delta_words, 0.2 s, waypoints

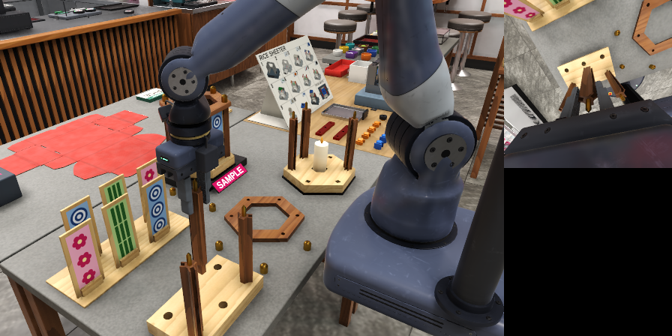R -100 392 576, -1 100 -1, 60 1 80, 31. Base. Camera 628, 0 49 87, 100 1 0

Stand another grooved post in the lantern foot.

R right 36 up 1 away 42 cw 2 tipright 1 close 31 B500500500
